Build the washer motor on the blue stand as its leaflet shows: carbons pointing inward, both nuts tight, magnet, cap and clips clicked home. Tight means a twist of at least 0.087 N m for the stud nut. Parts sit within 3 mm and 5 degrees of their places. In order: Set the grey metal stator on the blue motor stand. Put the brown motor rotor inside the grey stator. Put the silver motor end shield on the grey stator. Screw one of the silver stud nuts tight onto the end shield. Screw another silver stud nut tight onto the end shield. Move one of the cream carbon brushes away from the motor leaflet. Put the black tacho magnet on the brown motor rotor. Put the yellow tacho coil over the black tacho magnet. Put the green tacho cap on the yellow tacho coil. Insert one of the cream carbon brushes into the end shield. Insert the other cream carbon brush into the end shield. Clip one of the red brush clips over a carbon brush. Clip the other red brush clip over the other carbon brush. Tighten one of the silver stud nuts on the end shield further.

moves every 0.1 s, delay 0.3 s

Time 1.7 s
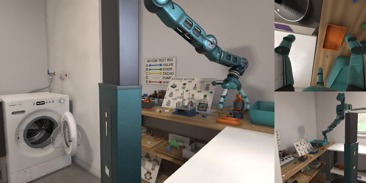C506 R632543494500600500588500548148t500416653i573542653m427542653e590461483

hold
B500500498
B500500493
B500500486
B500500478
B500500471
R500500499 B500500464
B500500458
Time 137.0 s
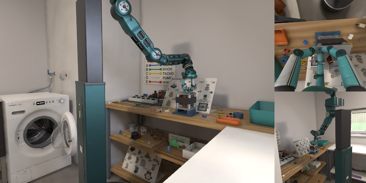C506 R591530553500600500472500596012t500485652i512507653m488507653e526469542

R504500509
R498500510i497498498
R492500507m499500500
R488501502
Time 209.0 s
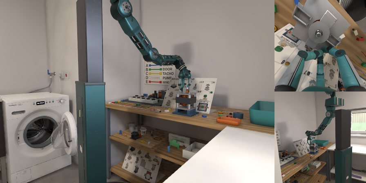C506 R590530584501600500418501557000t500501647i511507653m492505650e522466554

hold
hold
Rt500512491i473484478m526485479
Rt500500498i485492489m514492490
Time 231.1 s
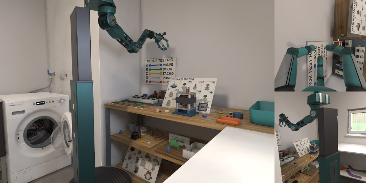C506 R570435690564576514426565482035t500474652i523513652m478513652e489442636

R500507500e500508499
R500512500e500512500
R501515500e500515500
R501519500e500519500
R500521500e500521500
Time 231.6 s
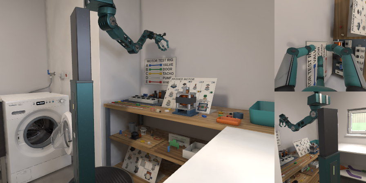C506 R570436690564576514426565482035t500474652i523513652m478513652e489444636

R500524500e499524499
R500528500e499526498
R500526500e499525498
R500523499e500523499
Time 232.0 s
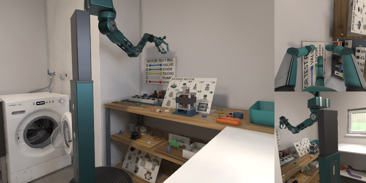C506 R570445690564576514426565482035t500474652i523513652m478513652e489451636

R500520500e500522500
R500523500e500523500
R500523500e500523500
R500523500e500523499
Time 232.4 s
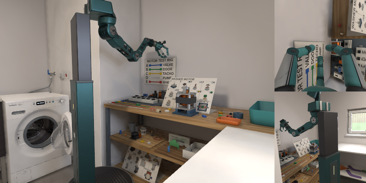C506 R570455690564576514426565482035t500474652i523513652m478513652e489461636

R500521500e500522500
R500522500e500523500
R500523500e500524500
R500524500e500524499
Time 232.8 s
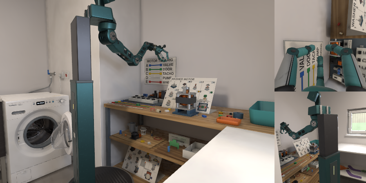C506 R570465690564576514426565482035t500474652i523513652m478513652e489471636

R500522500e500523500
R500523500e500523500
R500523500e500524499
R500525499e500524499
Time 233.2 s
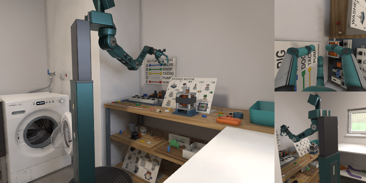C506 R570474690564576514426565482035t500474652i523513652m478513652e489480636

R500523499e500523499
R500521500e500521500
R500519500e500520500
R500519500e500520500
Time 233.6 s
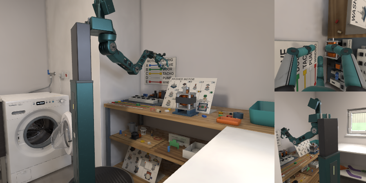C506 R570484690564576514426565482035t500474652i523513652m478513652e489490636

R500521500e500521500
R500522500e500522500
R500522500e500523500
R500521500e500522500
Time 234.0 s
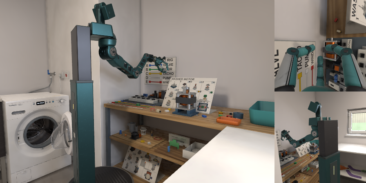C506 R570493690564576514426565482035t500474652i523513652m478513652e489498636

R500522500e500523500
R500523500e500523500
R500524500e500524500
R500523500e500523500
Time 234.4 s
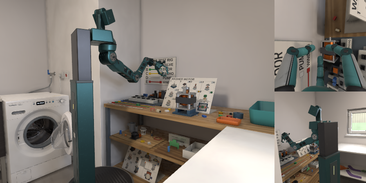C506 R570502690564576514426565482035t500474652i523513652m478513652e489508636

R500522500e500523500
R500522500e500523500
R500521500e500522500
R500518500e501520501
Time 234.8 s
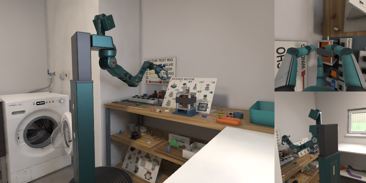C506 R570511690564576514426565482035t500474652i523513652m478513652e489517636

R500513500e501516501
R500509500e501511500
R500505500
hold
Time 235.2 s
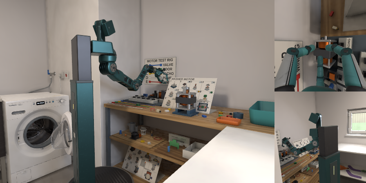C506 R570520690564576514426565482035t500474652i523513652m478513652e489526636

hold
hold
hold
hold
hold
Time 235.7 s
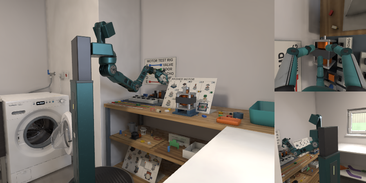C506 R570521690564576514426565482035t500474652i523513652m478513652e489529636

R505502498
R510504496499501499500
R515505494497502499500
R517505493496503499500
R520506493496503499500
R522508492496503499500
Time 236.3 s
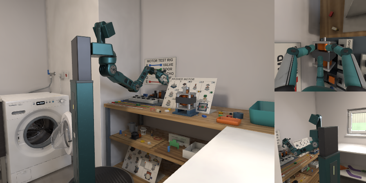C506 R573522689564575513427566482035t500474652i523513652m478513652e490529636

R524509492496504500500
R524510492496503501500
R524510492496502501500
R523511492496502502500
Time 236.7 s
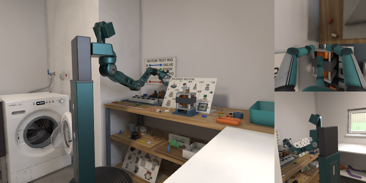C506 R581525686566575505426565482035t500474652i523513652m478513652e494526635

R522511492497502502500
R522512491498502502500
R520514491498501502500
R519515490498500502500
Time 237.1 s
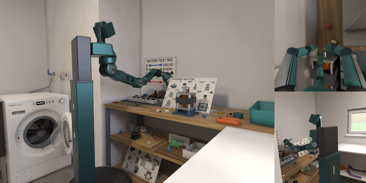C506 R591530682564577498424562481035t500474652i523513652m478513652e498519634

R516517490
R515519488499500501500
R512521488
R509522488501499500500
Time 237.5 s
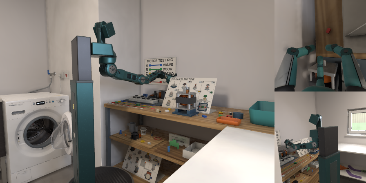C506 R599536679561579495422559480035t500474652i523513652m478513652e503512632

R505524489502499499500
R501525490503498498500
R499525491503497498500
R497526492504496499500
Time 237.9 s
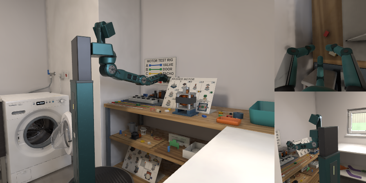C506 R604545674561579495422559479035t500474652i523513652m478513652e506513629

R496522495504496500500
R495520498504496500500
R496514500503497501500
R497510501502498501500
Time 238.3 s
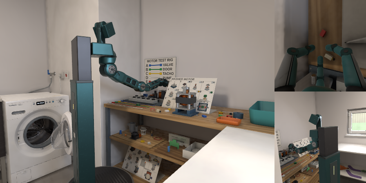C506 R603555670562578502424561479035t500474652i523513652m478513652e504527624

R498505501
hold
R500500501
hold
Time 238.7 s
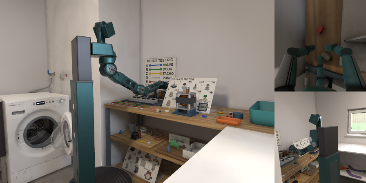C506 R602560670561579507424561478035t500474652i523513652m478513652e502533621

hold
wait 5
R497505503502497502500
R495510507504495503500
R495513507504495503500
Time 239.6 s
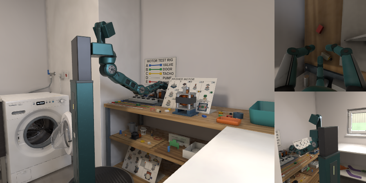C506 R602561671561579507424561478035t500474652i523513652m478513652e502534621

R496512506504497502500
R498510504503497503500
R499508502502498503500
R500505501501498502500
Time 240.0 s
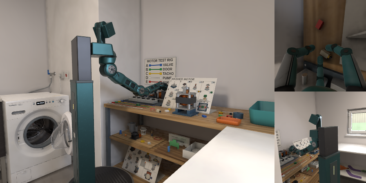C506 R600564673558580514423560477035t500474652i523513652m478513652e502535620

R499504501500499502500
R500502501
hold
hold
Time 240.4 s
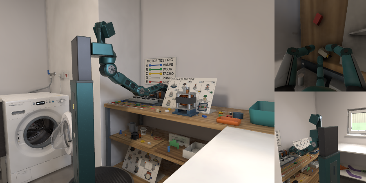C506 R599567674555582518422558476035t500474652i523513652m478513652e502536619

hold
Rt500505500i496497500m504498500
Rt500511500i491495500m509495500
Rt500503499i496497499m504498499
Rt500511495i485491493m515491493
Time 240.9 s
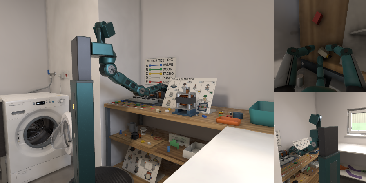C506 R599568675554582518421557476035t500474652i523513652m478513652e502535619

Rt500503500i498499500m502499500
Rt500501502i502501502m497502502
Rt500499503
Rt500503498i493496496m507496496
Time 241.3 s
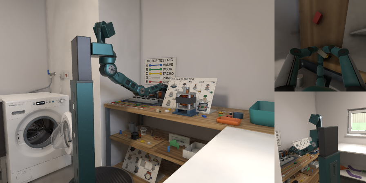C506 R599568675554582518421557476016t500484650i514508651m486508650e502535619

Rt500514492i480488488m521488488
Rt500520489i473484482m528484482
Rt500515492i475486484m525486484
Rt500509495
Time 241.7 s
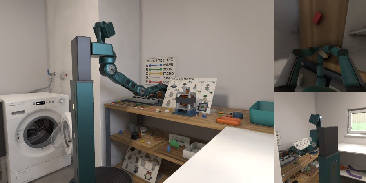C506 R599568675554582518421557476015t500486651i514508651m485509651e502535619

Rt500507496i478488486m523487486
Rt500506496i479489487m521489487
Rt500505497i480490488m520489488
Rt500504498i481490489m519490489
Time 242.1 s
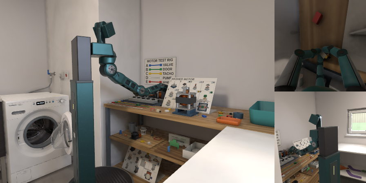C506 R599568675554582518421557476009t500493648i513508651m487508651e502535619

Rt500503499i482491490m518491490
R501497498499501499500t500502499i483492490m518492490
R502491495498503497500i483492491m517492491
R504485493496505495500t500501499i484493491m516493491
R505480492495507494500i485494492m516494492
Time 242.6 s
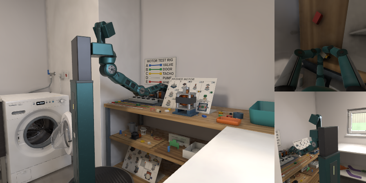C506 R599568675554582518421557476009t500492648i513508651m487508651e502535619

R507475494494508495500t500499500i485494492m515494492
R508472497494507497500i485494492m516494492
R508470501494506499500t500501500i484494492m516494491
R505470505494505501500i482493491m518493490
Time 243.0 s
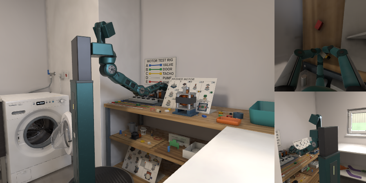C506 R601563672560579510423561478009t500492648i514508651m487508652e502534620

R501469510495504501500i482493490m519493490
R498468513497503501500i483494491m518494491
R493470514i483494491m517494491
R489472515t500499501i484495492m516495492
